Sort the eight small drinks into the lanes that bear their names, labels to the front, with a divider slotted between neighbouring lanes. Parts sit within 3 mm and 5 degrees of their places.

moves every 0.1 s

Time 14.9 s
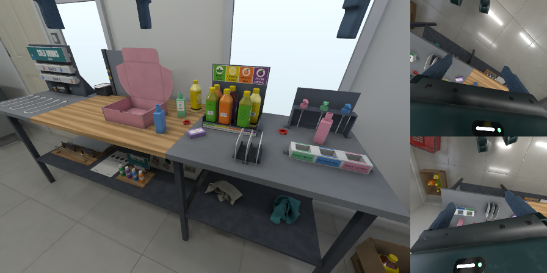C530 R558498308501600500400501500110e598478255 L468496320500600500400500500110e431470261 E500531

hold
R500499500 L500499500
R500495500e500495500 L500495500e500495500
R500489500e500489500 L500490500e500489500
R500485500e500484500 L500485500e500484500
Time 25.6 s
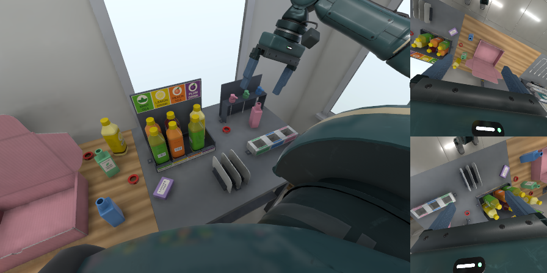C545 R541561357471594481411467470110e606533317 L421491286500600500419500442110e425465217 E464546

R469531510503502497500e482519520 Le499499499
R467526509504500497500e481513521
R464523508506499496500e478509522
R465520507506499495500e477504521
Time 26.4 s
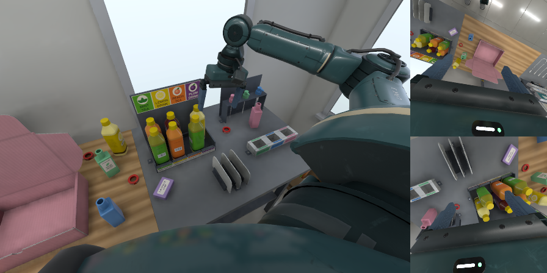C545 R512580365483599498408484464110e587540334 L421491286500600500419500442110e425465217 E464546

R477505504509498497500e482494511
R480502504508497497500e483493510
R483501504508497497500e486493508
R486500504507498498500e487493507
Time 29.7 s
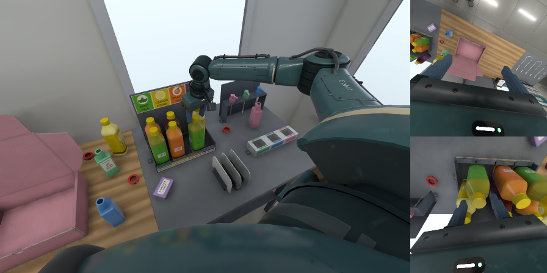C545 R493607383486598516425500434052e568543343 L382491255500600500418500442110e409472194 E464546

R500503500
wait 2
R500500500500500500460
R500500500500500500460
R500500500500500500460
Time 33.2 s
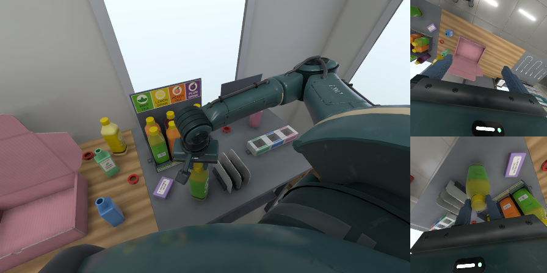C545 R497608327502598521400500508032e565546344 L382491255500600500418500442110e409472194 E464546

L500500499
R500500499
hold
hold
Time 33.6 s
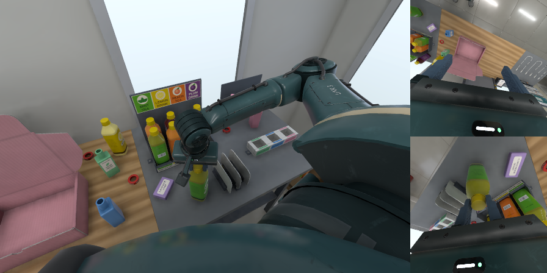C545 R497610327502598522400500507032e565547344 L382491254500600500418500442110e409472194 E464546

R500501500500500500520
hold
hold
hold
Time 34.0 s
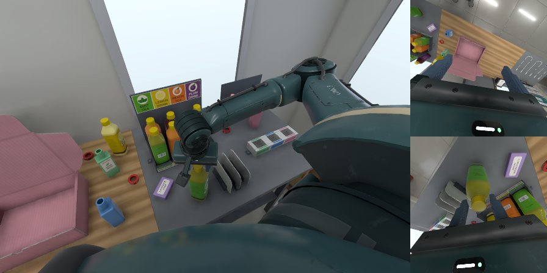C545 R497610327502598522400500507052e565547344 L382491254500600500418500442110e409472194 E464546

R500498500
R500491500
R500484501
R500484505499498500500
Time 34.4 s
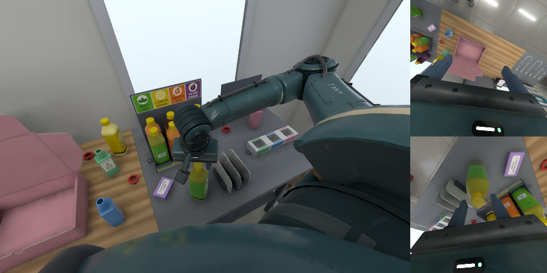C545 R497607327502598522400500508052e565545344 L382491254500600500418500442110e409472194 E464546

R500489512500495500500
R499494524500490500500
R498497534500486500500
R497498545500482500500
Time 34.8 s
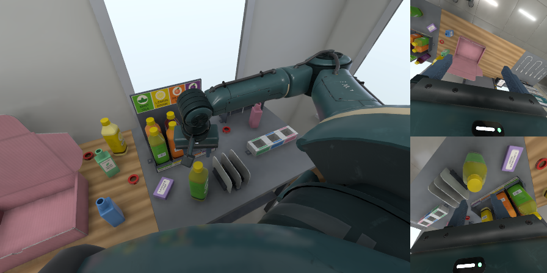C545 R497603335499598522400500496052e570543343 L382491254500600500418500442110e409472194 E464546

R497497554500478500500
R497497558500476500500e510492497
R498497558500475500500
R497497558500475500500
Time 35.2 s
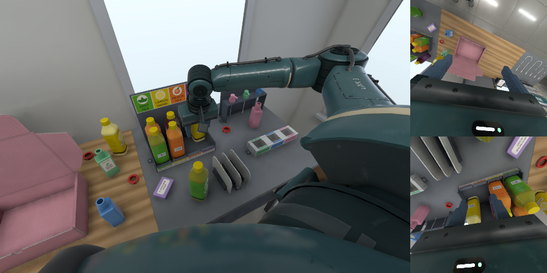C545 R496602359493598520407500464052e574540341 L382491254500600500418500442110e409472194 E464546

R497497559500475500500
R497497558501475500500
R497497555501476500500
R497498548500479500500
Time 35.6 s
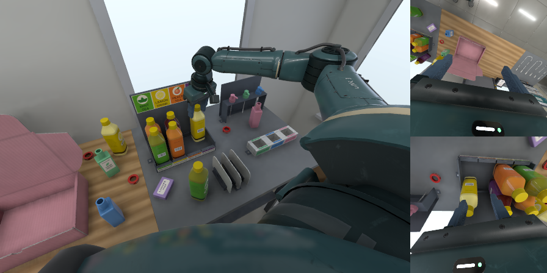C545 R495600384486598515426500433052e569540343 L382491254500600500418500442110e409472194 E464546

R497499538500483500500
R498500526501488500500
R499499516501493500500
R499499508501497500500
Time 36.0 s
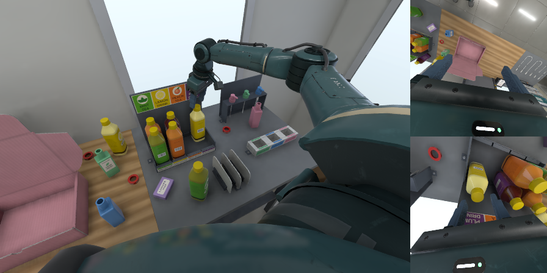C545 R495599400482598512443500417052e561541345 L382491254500600500418500442110e409472194 E464546

R499500502
hold
hold
R500509500e499501500
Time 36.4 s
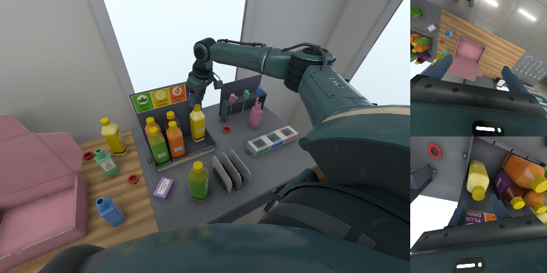C545 R494599401482598512444500417052e561541345 L382491254500600500418500442110e409472194 E464546

R500517500e497503501
R500519500
R500516500
R500510500
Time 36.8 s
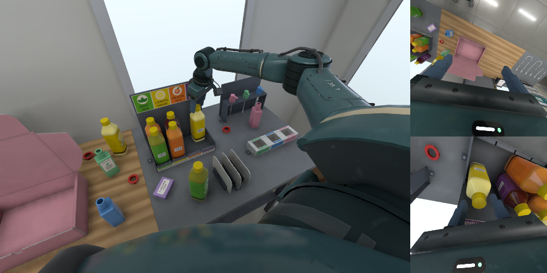C545 R494607401482598512444500417052e560543345 L382491254500600500418500442110e409472194 E464546

hold
hold
R500500500500499500460
R500500500500499500460
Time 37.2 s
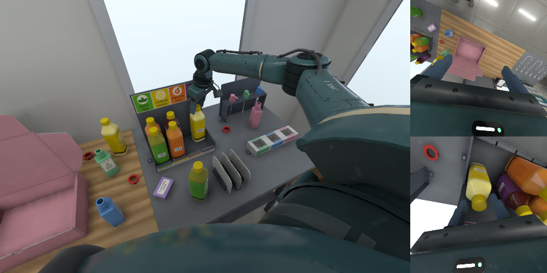C545 R494608401482598512445500417049e560544345 L382491254500600500418500442110e409472194 E464546

R500500500500500500460
R500500500500501500460
R500500500
hold
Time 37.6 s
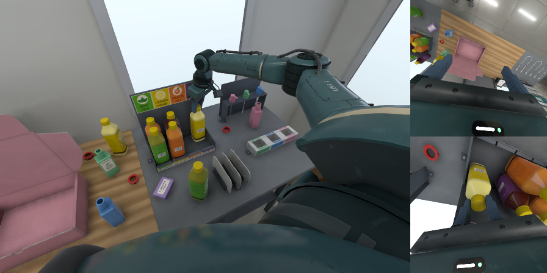C545 R494608401482598512444500417032e560544345 L382491254500600500418500442110e409472194 E464546

R500498500
R500491500
R500481500
R499466500
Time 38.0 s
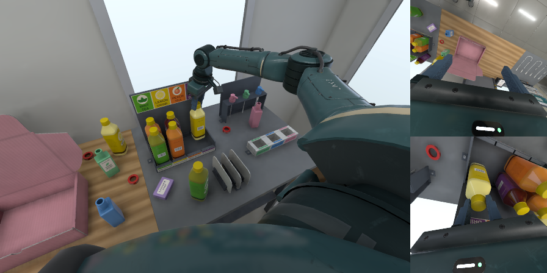C545 R494603400483598512444500417032e560543345 L382491254500600500418500442110e409472194 E464546

R499453500
R499444500e500479502
R500440500e498475501
R500439500e495476501
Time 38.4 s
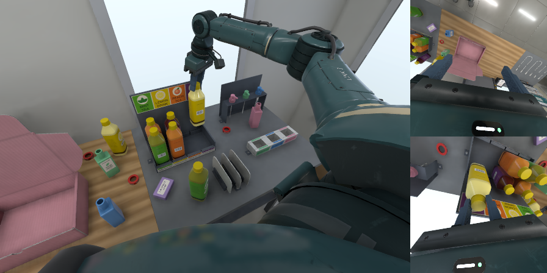C545 R494582401483598512444500417032e561534345 L382491255500600500418500442110e409472194 E464546

R499440498500501500500e496477498
R498447491500504500500e496479499
R497454484500507500500e501482497
R496468473500512500500e507489497
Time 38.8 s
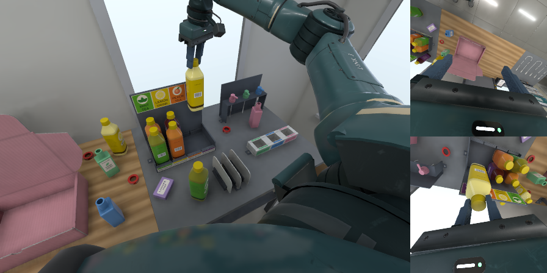C545 R494559397484598513439500421032e559525345 L382491254500600500418500442110e409472194 E464546

R495481463500518501500e514493496
R493491453500523501500e514494496
R493496446500526500500
R492499442500527500500
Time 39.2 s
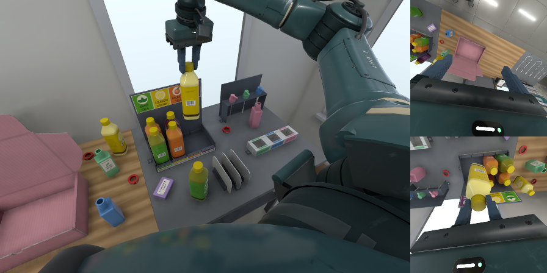C545 R491554377488598518417500444032e564522343 L382491254500600500418500442110e409472194 E464546

R492499441500528500500
R492499441500528500500
R492499441499528500500e486489501
R491499440499528500500e480486501
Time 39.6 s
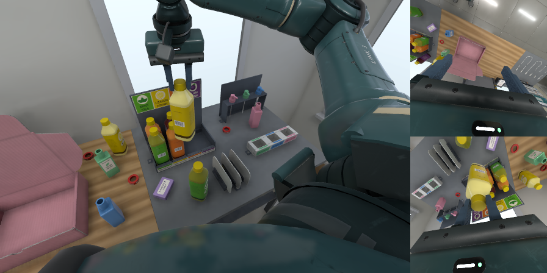C545 R487554349498598521401500489032e561519343 L382491255500600500418500442110e409472194 E464546

R491499440500528500500e476480499
R492499440500528500500e472473495
R492499441500528500500e469474494
R492501444500526500500e468472491
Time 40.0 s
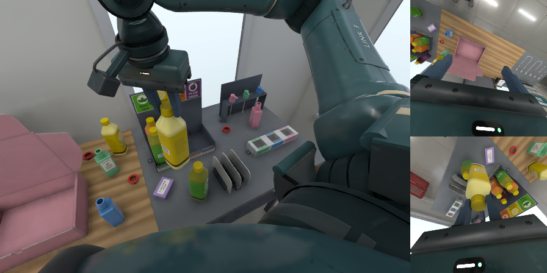C545 R483554323507598521405500531032e549509342 L382491254500600500418500442110e409472194 E464546

R493506449499524500500e470472488
R495516459499520500500e473484492
R496528470500514500500e475499497
R497542483500508500500e479511503
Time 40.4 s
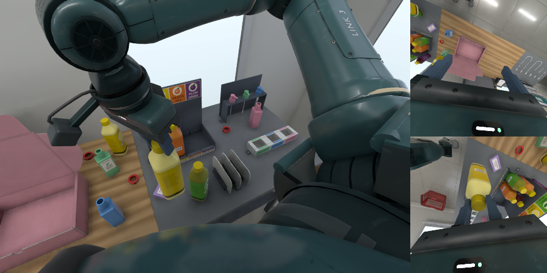C545 R481562308511598519415500553032e537503339 L382491254500600500418500442110e409472194 E464546

R498552491499504500500e482520506
R499556496e483525507
R500556498e485527507
R501552499e485530505
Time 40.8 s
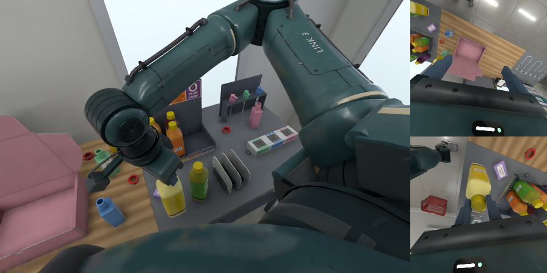C545 R480590306511598518417500556032e529513342 L382491254500600500418500442110e409472194 E464546

R501546499e488533505
R500533499
R500520499
R500508500
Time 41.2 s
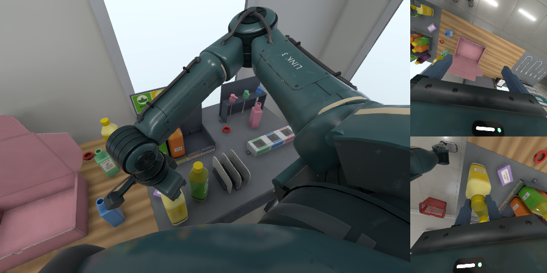C545 R480603305512598517417500556032e526524344 L382491254500600500418500442110e409472194 E464546

hold
hold
hold
R500504499
R500509499
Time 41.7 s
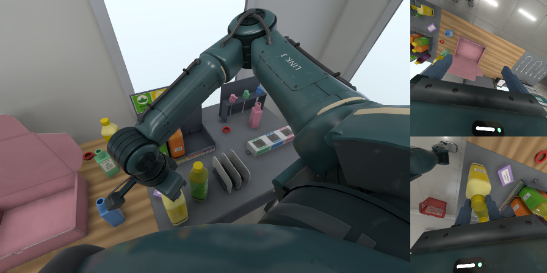C545 R480605305512598517417500556032e525525344 L382491254500600500418500442110e409472194 E464546

R500510499
R500508499
R500507499
R500505500
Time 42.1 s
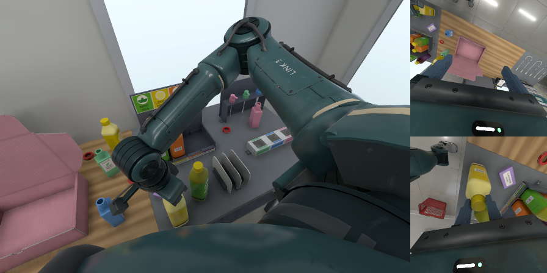C545 R481609305512598517417500556032e524528344 L382491254500600500418500442110e409472194 E464546

hold
hold
hold
R500500500500500500512
hold
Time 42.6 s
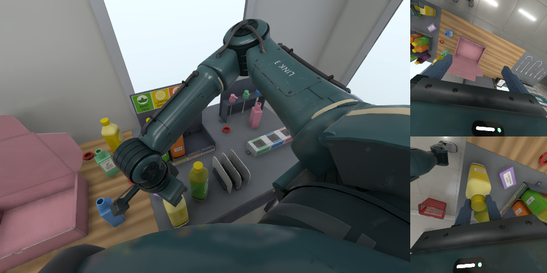C545 R480610305512598517417500556032e524529344 L382491254500600500418500442110e409472194 E464546

hold
hold
R500495500
R500487500
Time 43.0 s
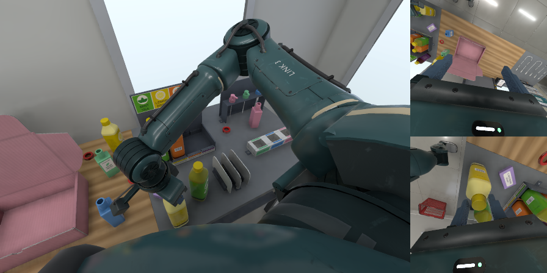C545 R480609305512598517417500556044e524528344 L382491254500600500418500442110e409472194 E464546

R503484502500499500500
R507487505500498499500
R513491512500495499500
R522494521501491500500
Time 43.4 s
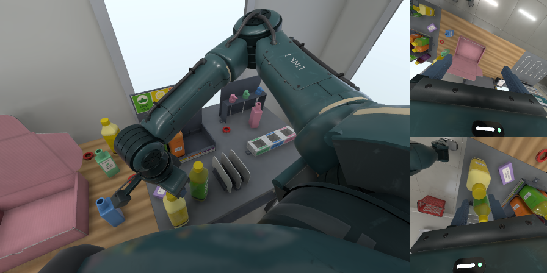C545 R483604307512598518416501554044e530525345 L382491254500600500418500442110e409472194 E464546

R531496529501488500500e549492505
R537496535500486500500e562493501
R541495538500485500500e572497495
R543495539501484499500
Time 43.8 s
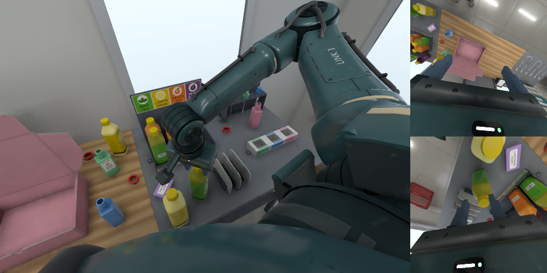C545 R499602323507598520406500534044e557522345 L382491254500600500418501442110e409472194 E464546

R541498537501483499500
R539502534501482500500e569522474
R534511528501481500500
R528522518501479499500
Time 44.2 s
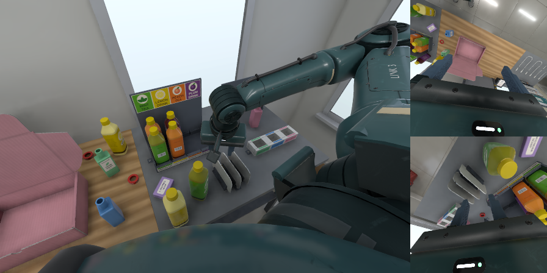C545 R515601336502597522401499511044e587530334 L382491254500600500418501442110e409472194 E464546

R518532507501477499500e526520483 Le500499500
R511542498501476500500e515521489 Le500498500
R507544493501477500500
R505538492501480500500
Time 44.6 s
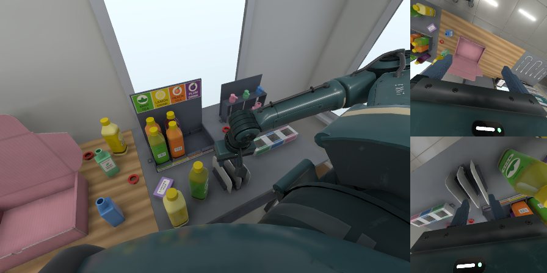C545 R522620337494597523404500472044e595538329 L382491255500600500418500442110e409472194 E464546

R503528494501485501500
R502519496500491501500
R501511497500495500500
hold
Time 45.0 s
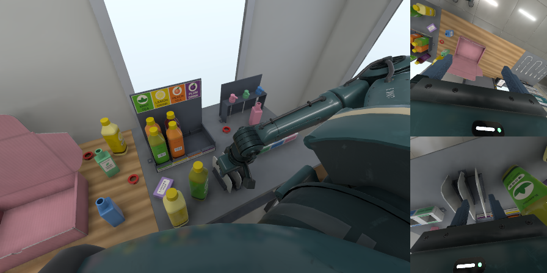C545 R523629335489597522410500457044e595540329 L382491254500600500418500442110e409472194 E464546

hold
hold
hold
R499506501500500500478e497505501
R497512501
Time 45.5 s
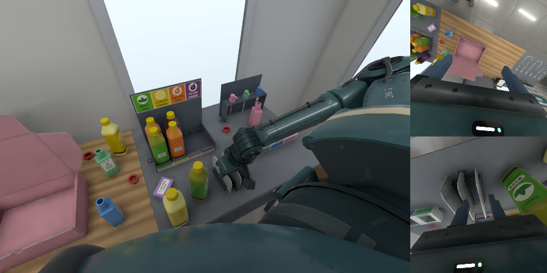C545 R523630336489597522410500456043e594541330 L382491254500600500418500442110e409472194 E464546

R497517500
R499518500
R500516499
R500512500e497508501
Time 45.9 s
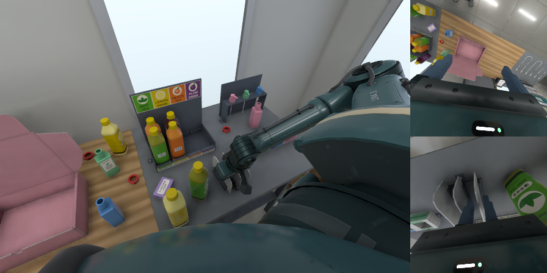C545 R522637336489597522410500456022e590544332 L382491254500600500418500442110e410472194 E464546

R500506500
hold
R500500500
hold
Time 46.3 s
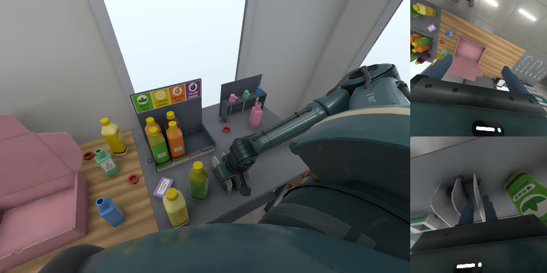C545 R522639336489597522410500456022e590545332 L382491254500600500418500442110e409472194 E464546

R500500500500500500478
hold
hold
hold
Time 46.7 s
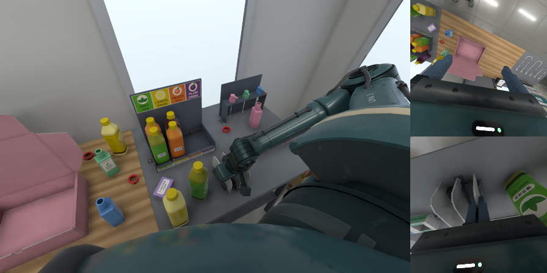C545 R522639336489597522410500456003e590545332 L382491254500600500418500442110e410472194 E464546

R501499500
R501493500
R500485501
R500475502
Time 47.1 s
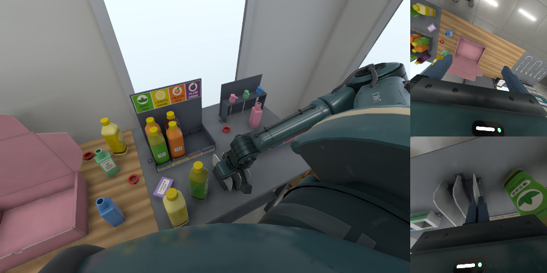C545 R522635336489597522410500456002e592544331 L382491254500600500418500442110e410472194 E464546

R499470503
R494474509
R489482518
R481492530
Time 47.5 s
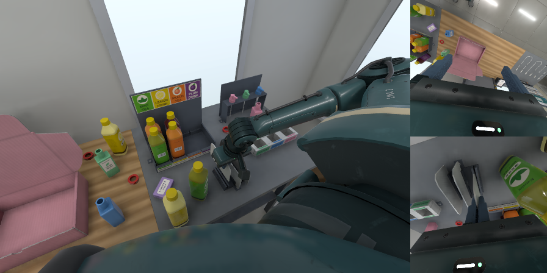C545 R519625342489597522410500456002e594541330 L382491254500600500418500442110e409472194 E464546

R476501540
R473506545e470499520
R472507546e468499519
R472506547e467501517
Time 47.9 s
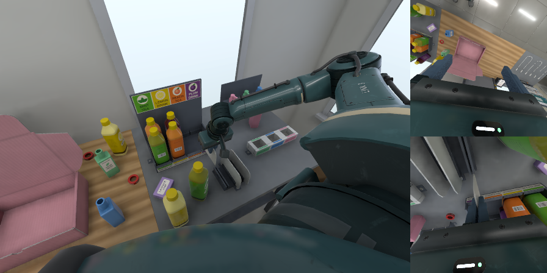C545 R509627359490597522410500456002e581541338 L382491255500600500418500442110e409472194 E464546

R472506547e466503515
R474506542e468504512
R478505536e471506509
R485503526e478505506
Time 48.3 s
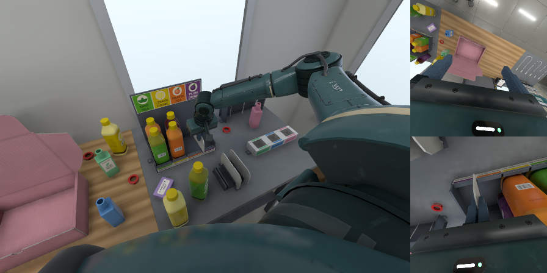C545 R497630379489597522410500456002e567543344 L382491254500600500418500442110e410472194 E464546

R491502516e487503503
R496501508e495501501
Re497500501
hold
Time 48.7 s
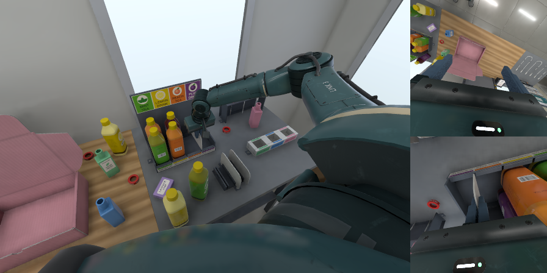C545 R495630382489597522410500456002e563544345 L382491254500600500418500442110e409472194 E464546

hold
R499502501
R498505503500501501500
R498507503
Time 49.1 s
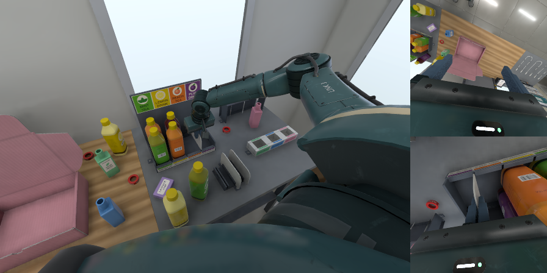C545 R495631383489597522410500457002e562544345 L382491254500600500418500442110e409472194 E464546

R500508501
R501509500
R500510500
R500511500
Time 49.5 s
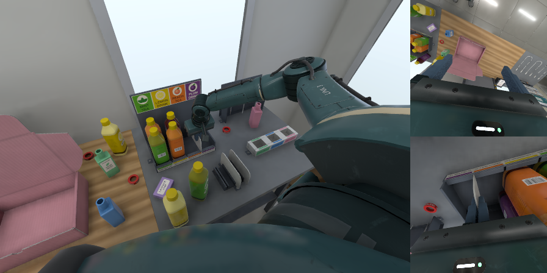C545 R494636383489597522410499457002e561546345 L382491254500600500418500442110e409472194 E464546

R500511500
R500508500
R500505499
R500503500
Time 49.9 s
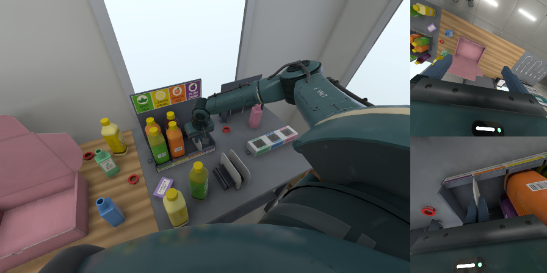C545 R494639383489597522410499457002e560548345 L382491254500600500418500442110e409472194 E464546

hold
hold
hold
R500502500500500500540
R500502500500500500540
